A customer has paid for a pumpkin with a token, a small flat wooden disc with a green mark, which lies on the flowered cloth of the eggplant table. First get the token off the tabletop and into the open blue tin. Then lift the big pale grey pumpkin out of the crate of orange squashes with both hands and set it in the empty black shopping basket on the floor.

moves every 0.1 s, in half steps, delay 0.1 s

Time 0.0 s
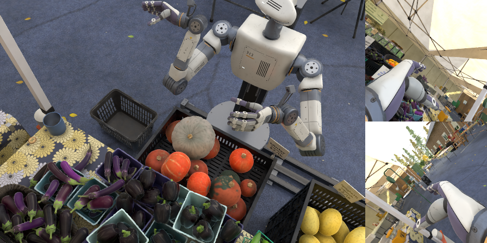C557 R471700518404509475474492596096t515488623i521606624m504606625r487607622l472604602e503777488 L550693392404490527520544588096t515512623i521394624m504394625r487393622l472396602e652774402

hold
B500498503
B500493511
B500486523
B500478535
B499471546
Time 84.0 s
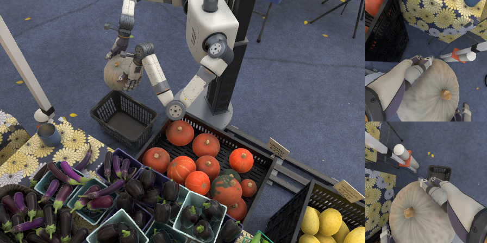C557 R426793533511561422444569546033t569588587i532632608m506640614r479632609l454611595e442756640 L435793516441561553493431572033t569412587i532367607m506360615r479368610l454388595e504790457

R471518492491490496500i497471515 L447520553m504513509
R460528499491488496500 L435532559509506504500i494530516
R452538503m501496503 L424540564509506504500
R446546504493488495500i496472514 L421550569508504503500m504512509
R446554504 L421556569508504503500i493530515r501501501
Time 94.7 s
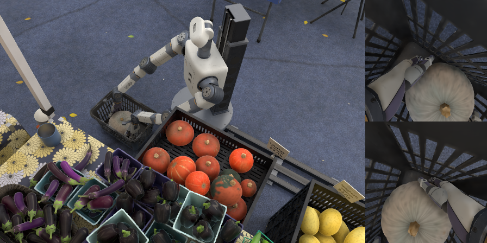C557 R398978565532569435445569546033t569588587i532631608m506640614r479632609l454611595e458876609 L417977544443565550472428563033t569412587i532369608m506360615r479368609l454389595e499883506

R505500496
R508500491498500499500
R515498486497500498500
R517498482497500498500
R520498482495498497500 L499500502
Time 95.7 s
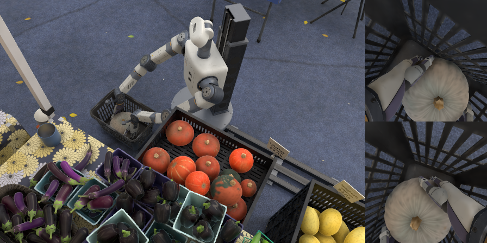C557 R404977560534565432447573543035t569589586i533636604m505642613r479633609l454612594e458877616 L416977545443564551473426562033t569412587i532368607m506360615r479368609l454389595e498882508

R528498466493496495500t499498502i498491507m500497503r500498501 L489494519505500503500
R531498463i498490508m500495504r500498502 L486492524507502505500i500503503
R532500461492496494500i498489509m500493506 L486492527
R530502460t498499502i498488510m500492506l500498502 L486490527t501501500i499505505m500504502r500503503l501503503
Ri498486511m501492507r500496503 Li499507506m501505503l501504504
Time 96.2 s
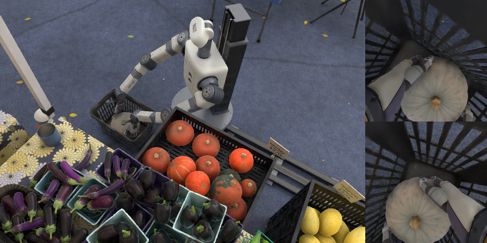C557 R405976560533565431447573543038t568588585i533637604m505645611r479635608l453612594e458877619 L415978545443565551472427562036t569412587i533364605m505357612r479365606l453386592e498882510

R530502460i497485512m501490507 L486490527507502507500i499508506m501505504r500505504l501505505
Ri497484512m501490507r501495504l501498502 Lt500501500i499509507r501506506
Rt498499503i497483512m501490508l501498502 Li499510507r501507506l502506505
Ri497482513m501491507 Li499509507r501507506
Ri497482513m501490507r501496503 Li499509507r501509507l502506504
Rt499499503i497482513m501490508 L484486530t499499500i499509507m501503503l502506504
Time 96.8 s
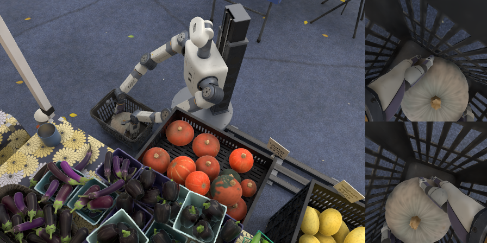C557 R405976560533565432446573543036t569587586i533634605m506642613r479633609l454612595e458876619 L416978545444565551472427563035t569413586i533367606m505359614r478365607l453387594e498882509

R530502460i496481513m501490507l501498501 Li499510507r502508506l502507504
R530500460 L483484532i499510507r502508506l502507505e496490517
R531496458i496480513m501489507r500497502 L483482532i499510507e495488518
R531494458i496480513 L483478532m501504503e495486518
R528492459t498500501i496479513 L482476534i498509507e496486517
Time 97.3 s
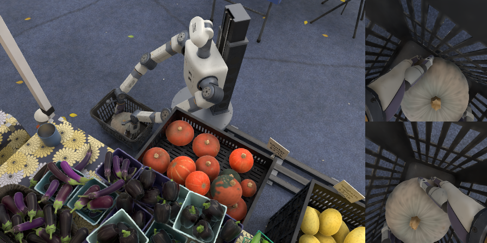C557 R405976560533565431447573543035t569587587i533633606m506641614r479631610l454611595e458876619 L416978544444565551472427563034t568412586i533368608m506359614r479368609l453388594e498881509

R528490459m500490507 L481472535e495486518
R527488460i496479513r500498502 L478468536i498510508m501504503l503507505e495484518
R524486461i496478514 L478464536r502507506e494482520
R524484461i496478514r501499501l501500500 L477464537i499511508l503507506e491480520
R524484461t499501500i496477514 L478464539e490478522
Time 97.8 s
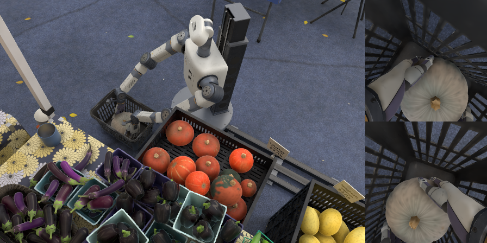C557 R406974560534564431447574543035t568587587i532633606m505641614r478632610l454611595e459874619 L417976544443565551472427562033t568412586i532367608m505360615r478366608l453388594e499880509

R524484461m501490508 L478464539i499512508m501503502l503508506e490478522
R523482460i496476515 L477462540r503509507l504508506e491478523
R523482460i496475515 L477462540r503510507e491480523
R523482460 L477462540i498511507l504508506e490480522
R524482461i496475515m502488508 L476462539m501501501e490478522
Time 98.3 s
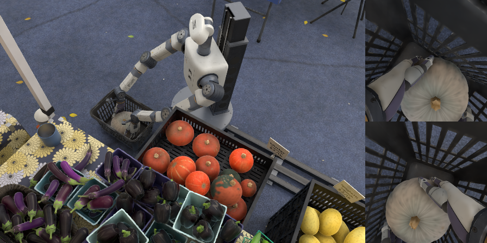C557 R406971560534564431447574543035t568588587i532633607m505642614r479632610l454611595e459872619 L417974544443565551472427562032t568412586i533368608m506361616r479368609l453388595e498877509

R526484459i495474515l501500500 L477462537e490478522
R524484461t500501500m501488508r501499501 L477462540l504509506e490480522
R523484460m501488508 L477464540m501501501e491480523
R523486460t500500499i495473515 L476466539e490482522
R524486461t499501499l500500501 L476464539m501501501e491482520
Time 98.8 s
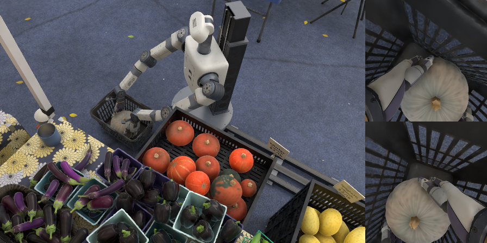C557 R406969560534564431447573543034t569588587i533633607m506641614r479632610l455611595e459869618 L417971544443565551472427562033t568412586i533369608m506360615r479368610l454388594e498874509

R526486459i495473515 Le491484520
R526486459t500499500i495473515r501499500l499500500 L477466540e492484522
R526488459i495472515 L477468540m501502501r503507506e491484523
R524490461t501499500 L477468540e491484520
L476470539i497511508l504510507e490486522
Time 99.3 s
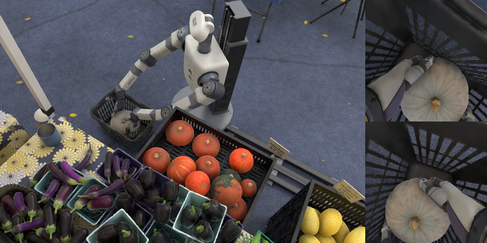C557 R406967560534564431447573543034t568587586i532632607m506640614r480631610l454611595e459867619 L417970544443565551472427562032t568412586i533369608m506360615r479366608l454388594e498873509

R526492459r499501500
Lr503510507
Lm501500500l505510507
Lm500499500
Lr503509507
hold
Ri495473515
Lm500502501
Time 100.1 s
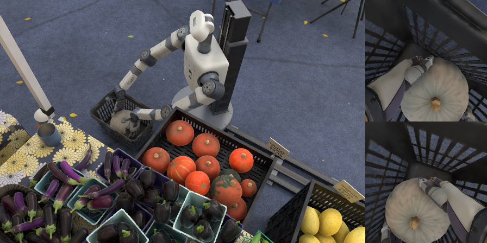C557 R406967560534564431447573543034t569587586i532632607m506640614r479632609l454611595e458867619 L417970544443565551472427562033t568412586i532369608m506359614r479367609l454388594e498873509

R526494459 L477474540r504510507
R526496459 Lm500502501l505511507
R526498459 L477476540e491494520
R524498458 L476478539e492496519
R526500459 L476480539e491498520
R526500459 L476478539e491496520
R524500461r500499500 L476478539r503508506l505510508e491496520
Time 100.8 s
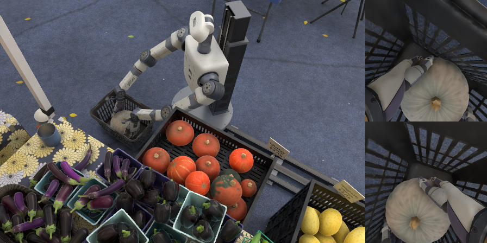C557 R406968560534564431447573543034t569587586i532632607m506640614r479632609l454611595e458868618 L417971544443565551472427563032t568412586i532369608m506360615r479369610l454389595e498874509

R526502459 L476480539m500499500e491498520
R526502459m501489507 L476482539i497512508e491500520
R526504459r500501500 L476482539r503508506l505511507e491500520
R526502459 L476482539m500501501e491500520
R526504459 L476484539e491500520
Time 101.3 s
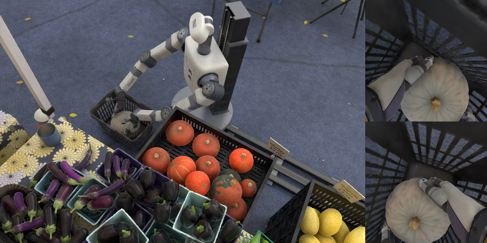C557 R406971560534564431447573543034t569587586i532632607m506640614r479633609l454611595e459871619 L417973544443565551472427562033t568412586i532369608m506358614r479368610l454388595e498876509

R524504461 L476484539m500502501l505511507e491500520
R524504461 L476482539e491500520
R526504459r500499500 L476482539m500502501e491500520
R526504459m501490507 L476482539m500501501e491500520
R526504459 L476484539r503507505e491500520
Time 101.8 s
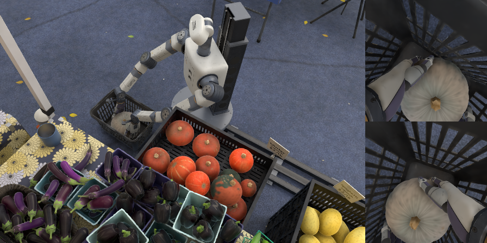C557 R406973560534564431447573543034t569587586i532632607m506640614r479632609l454611595e459874619 L417976544443565551472427562032t568412586i532369608m506360615r479368610l454389595e498879509

R524502461 L476482539e491500520
R526502459 L476482539e491500520
R524502461 L477480540e491498520
R526502459 L476480539i497511507e491498520
R527504460 L477484537e492498522
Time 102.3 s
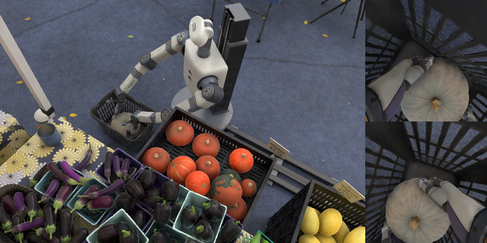C557 R405975560533564431447573543034t569587586i532632607m506641614r479632609l454611595e458875619 L417978544443565551472427563033t568412586i532369608m506360614r479369610l454389595e498881509

R527504460 L479486537e494500520
R528506459493494493500 L479486537r503505504e494498520
R530506460 L481488535l505511507e495498518
Le496500517
R533504459t499501500 Li496510507r502504503
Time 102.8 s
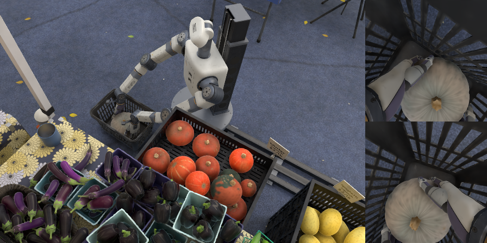C557 R405976560533565432447572544034t569587586i533632607m506640615r479632609l454611595e458877619 L416978544444566550472428563032t568412586i532370608m506360615r480369611l455389595e498882510

hold
Rm501491507 L481490531i496509507r502503503l504510507
Rt499500501i494473515 Lm500500499
Lr502503502
Lr502504503l504509506
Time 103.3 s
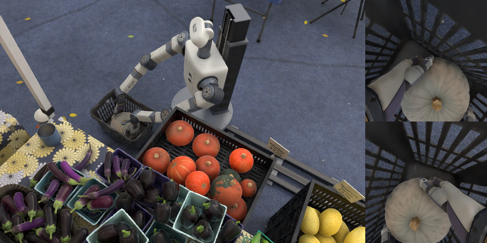C557 R404976560532566432446572544034t569587587i533632607m506641614r479632609l454611595e458877619 L416978545444566550472428563032t568412586i532369609m506360615r479368610l455389596e497882510

R535504456 Lm500499500
R533504459491494492500t499501500 L486490527509500508500r501502502
R525506467493496493500 L489492519504500505500
R519506476496496495500 L494494513502498501500
R511504484498496496500i494475514 L497494505498498499500l503508505
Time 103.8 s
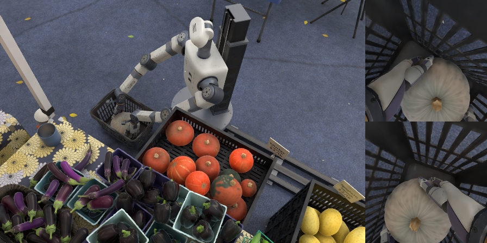C557 R404977561532566432446571544032t569588587i532630609m506639616r479632609l454611595e458877619 L416978544444567549471429564032t568412586i532370609m506359614r479369611l455390596e497882511

R504502491499498497500m501493504 L501496498497498498500r501501501
R497500498500500500500t500499500i495480510m501496502 L503498495495498497500i497506504r501500500l503506504
R492500504503500502500i496483508m501500499 L507500490493496495500i498504503r500498498l503504503
R488498511505500503500i498487506m500507495 L509500487492496494500i499501500r499498498l502502501
R486498513505500503500i500493503m499508494 L509500484492498494500i501496497r499498498l501499500
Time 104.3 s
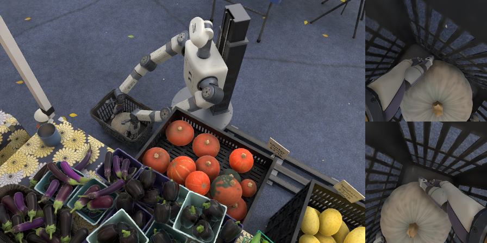C557 R402978562531569435445569547023t568588587i527618617m506632620r479632609l454611595e458877617 L418979542446572543466434567029t568412586i529377614m506359614r480370611l457396600e497881512

R490496508i501497501m499507496 L505502489495498497500i502493495l498495497
Ri502500500 Li502493495l497494496
Ri503504498m500501499 Li502496497l497495496
Ri503507496
Ri503513492
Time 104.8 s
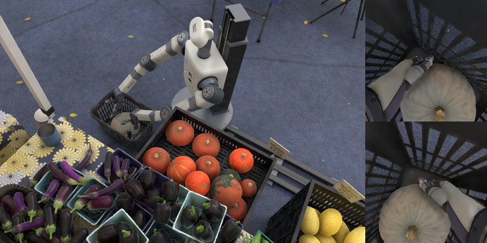C557 R401978564530570436444568548026t568587587i530617618m506640615r479632609l454611595e458876616 L419979540447575541464437569033t568412586i532369609m506359614r479368610l454389596e497881512

R500498500i502513492 L500496500
R500490500e498490503 L500490500e499492494
R500482500e498480503 L500482500e499480497
R500472500i500501499e500470500 L500472500e499470502
R500466500e500464500 L500464500e501464503
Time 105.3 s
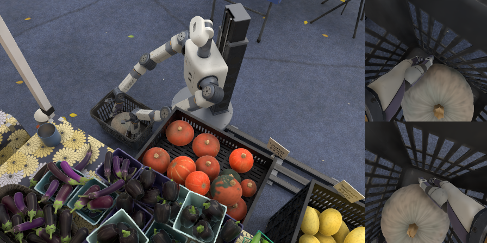C557 R401974564530570436444568548033t568587587i532631609m506640614r479632609l454611595e457873617 L419976540447575541464437569033t568412586i532369609m506359614r479368610l454389595e497878511

R500458500e499458504 L500456500e501460496
R500450500e496454512 L502450501e502460487
R500448500e498452513 L500448500e501458484
R500450500e499454509 L500452500e501458491
R502456501e499456504 L500456500e499458497
